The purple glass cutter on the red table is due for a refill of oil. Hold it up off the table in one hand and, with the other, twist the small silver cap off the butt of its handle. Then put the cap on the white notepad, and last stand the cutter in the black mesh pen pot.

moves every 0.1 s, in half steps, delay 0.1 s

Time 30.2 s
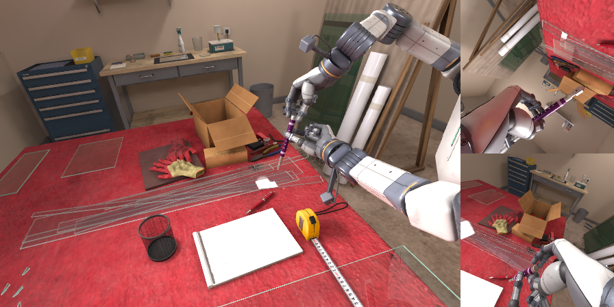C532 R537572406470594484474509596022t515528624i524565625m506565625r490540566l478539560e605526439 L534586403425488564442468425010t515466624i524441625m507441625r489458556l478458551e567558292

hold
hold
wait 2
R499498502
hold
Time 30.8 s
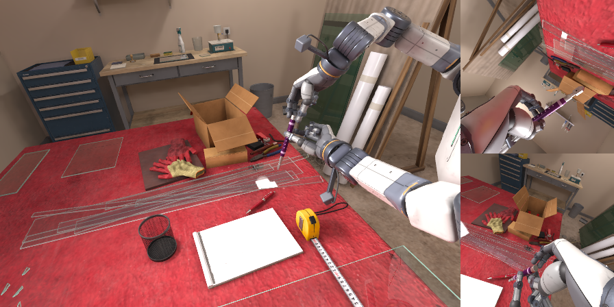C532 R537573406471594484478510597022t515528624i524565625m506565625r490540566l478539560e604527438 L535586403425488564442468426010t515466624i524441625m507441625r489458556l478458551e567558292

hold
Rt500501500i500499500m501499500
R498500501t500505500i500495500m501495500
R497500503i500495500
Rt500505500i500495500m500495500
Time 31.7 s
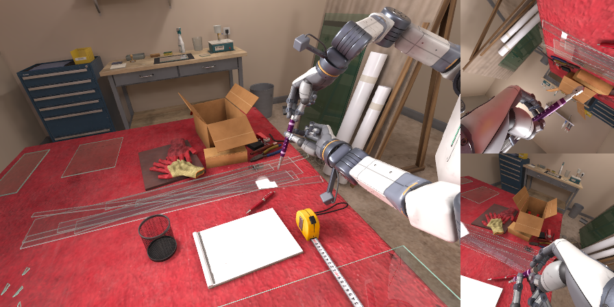C532 R537572407471594484477510597008t515534625i524557626m507557626r490540566l478539560e604527438 L535586403425488564442468426010t515466624i524441625m506441625r490457556l478458551e567558292

R500500500523422514500t501510497i499497498m499497498r500500498l501500499
R501500502528406517500t501516495i498496498m499495497r500500497l501500497
R502500501530404516500t501516495i498494498m500494497
R502500499530404516500i498493497r500500497l501500497
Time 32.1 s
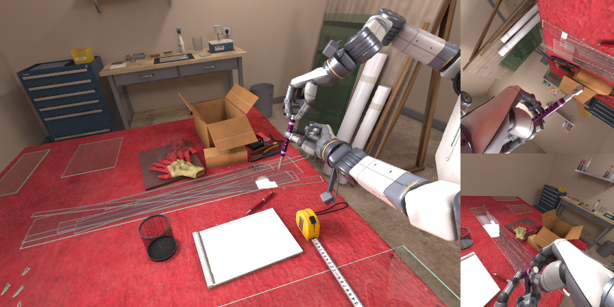C532 R537572407471594483428490569006t516536624i524556626m506557625r490540564l479539558e609528451 L535586403425488564442468426010t514466624i524441625m506441625r490457556l478458551e567558292

R500500500530404516500t500513496m500493497r500500497
R501500502528408517500r500500497l500500498e541528561
R501500502525414515500r500500497l500500498
R500500500523422514500
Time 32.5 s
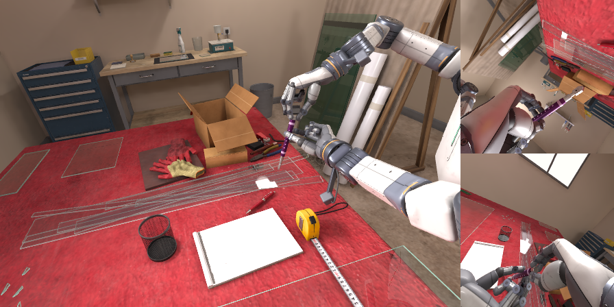C532 R537572407471594484404472511005t516536624i523556625m506556625r490540561l479539555e618534466 L535586403425488564442468426010t514466624i524441625m506441625r490457556l478458551e567558292

R500500500520434511500m500494497r500501497l500501498
R500500500518442511500
R500498500518442511500
R498498501518442511500t499513495r499501498l500501498
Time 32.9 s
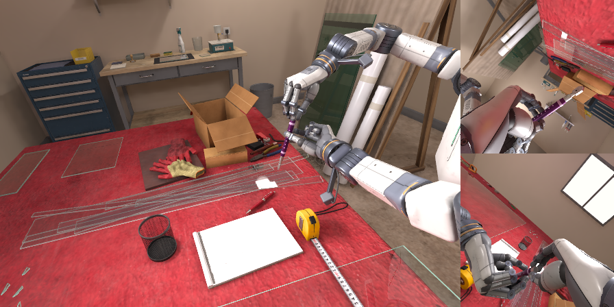C532 R537573408471594483418466453005t516536624i523557625m506556625r490541558l479540553e621539471 L535586403425488564442468426010t514466624i524441625m506441625r490457556l478458551e567558292

R500500500518440511500
R500500500520438511500
R500500500524430512500r500502499
R500500500525420513500
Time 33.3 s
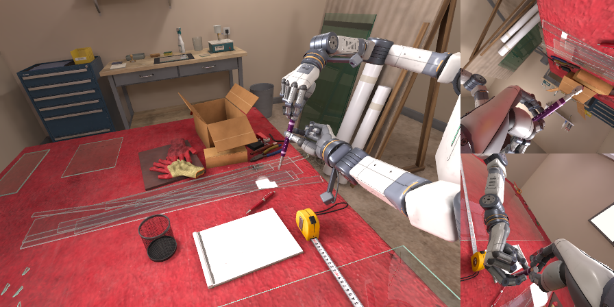C532 R536572408471594483451470418005t516536624i524557625m506556625r490542556l478541551e617548470 L535586403425488564442468425010t514466624i524441625m506441625r490457556l478458551e567558292

R500500500525414515500
R500500500527414515500t498513496i498491497m500496498
R500498500525428513500
R500498500515456508500
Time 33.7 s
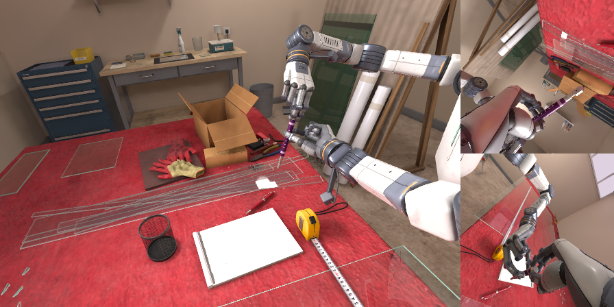C532 R536573408471594483505484401004t516536624i524557625m506555624r490543556l478541551e605551457 L535586403424488564442468425010t514466624i524441625m506441625r490457556l478458551e567558292

R501500502507476504500
R499500502507482504500e493482475
R498500501507484504500
R500500500507484502500
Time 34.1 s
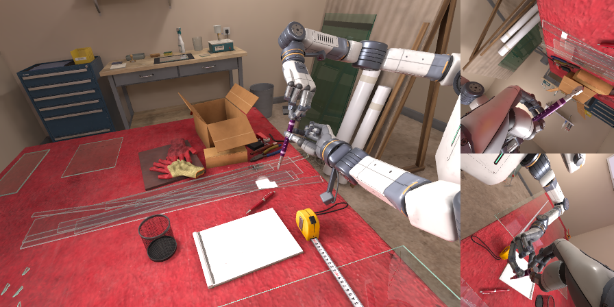C532 R536572408471594483532493406005t515536624i524557625m506555624r490543556l478541551e601547448 L535586403425488564442468425010t514466624i524441625m506441625r490457556l478458551e567558292

R501500502505484503500
R501500502505484503500e491482469
R498500501507484502500
R498498501507484504500
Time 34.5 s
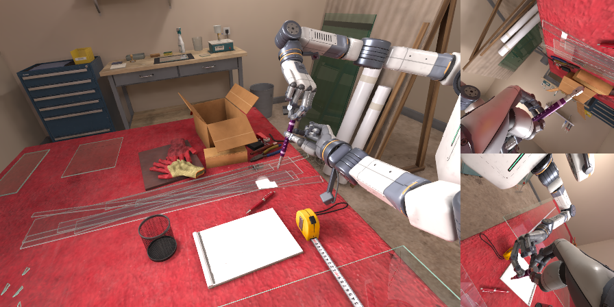C532 R536572408471594483544498410005t515536624i524557625m506555624r490543556l478541551e599544442 L535586403425488564442468426010t514466624i524441625m506441625r490457556l478458551e567558293

R498500501506484505500
R502500501505484503500e490490409
R506500498
Rt499513495i498491497m501497499
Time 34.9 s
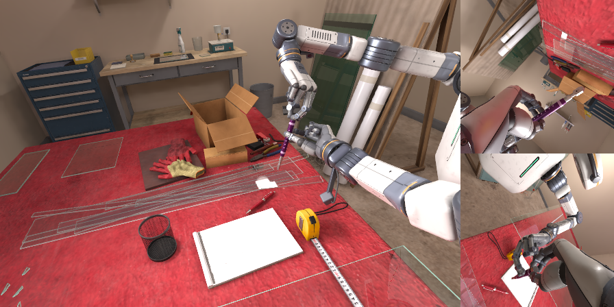C532 R536572408471594484554502416005t515536624i524557625m506555624r490543556l478541551e596541428 L535586403425488564442468425010t514466624i524441625m506441625r490457556l478458551e567558293

R501500502500500500500
hold
Rt499510497i499493498m500497499
Rt500503499i500498499m500499500
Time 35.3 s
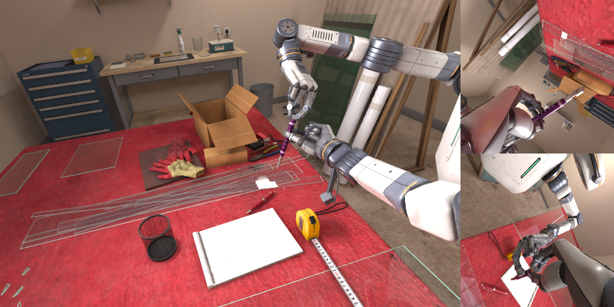C532 R537572407471594483554502416005t514536624i524557626m507556625r490543556l478541551e596541424 L535586403425488564442468426010t514466624i524441625m506441625r490457556l478458551e567558292

Rt500499500i500501500m500501500
Rt500497500i500504500m500503500
Rt500496500i500505500m500505500
Rt501493500i500508500m500509500r500498504l500500503
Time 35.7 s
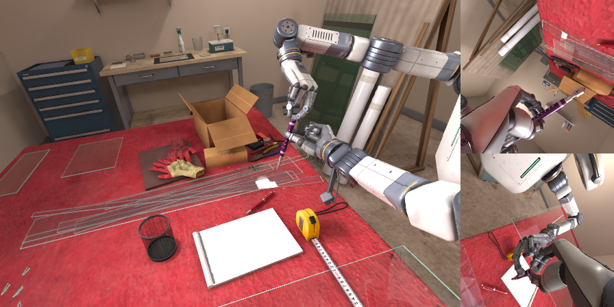C532 R537572408471594484554502416010t514533624i524560626m506558625r490543556l478541551e596541424 L535586403425488564442468426010t514466624i524441625m506440625r490457556l478458551e567558292

Rt501495500i499505500l500499503
Rm500504500r500498507l501498506
R498500501499504498500r500500504l500499503
R496500501498508499500r500500504l500500503
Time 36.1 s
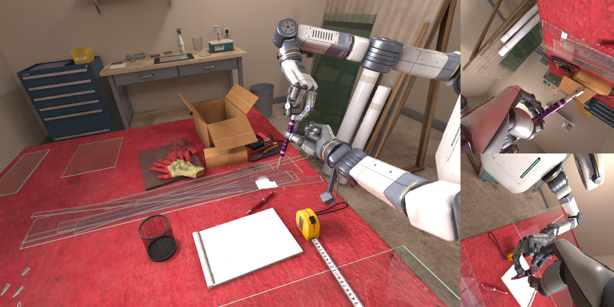C532 R537572408471594484554502416022t515528624i523565626m506566625r490541562l478540556e596541424 L535586403425488564442468426010t514466624i524441625m506441625r490457556l478458551e567558292

Rl500500502
Rr500500502
Rr500500502
Rl501500501
Rr500499501
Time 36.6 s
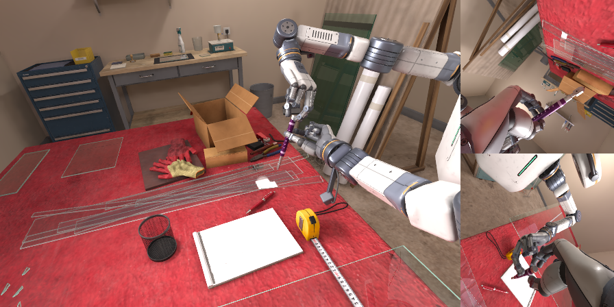C532 R536572408471594484551501414023t515528624i523565626m506566625r490541566l479539559e596541424 L535586403425488564442468426010t514466624i524441625m506441625r490457556l478458551e567558292

hold
Rl500500501
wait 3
R499500498
Re503500524
Le498498499
R499498502500502500500e500498521
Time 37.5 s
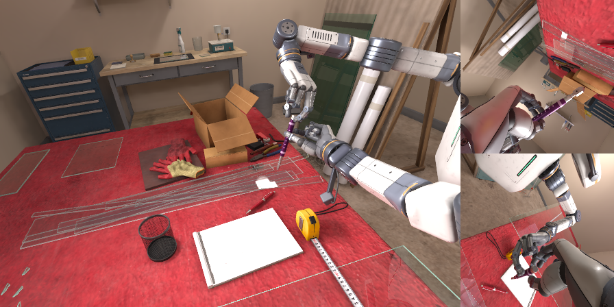C532 R536573407471594483551501414023t515528624i523565626m506566625r490540566l479539560e596541426 L535586403425488564442468426010t514466624i524441625m506441625r490457556l478458551e567559292

R496498501498508499500e505504559
R501500502495514497500
R506504500494516495500
R504500499493522496500
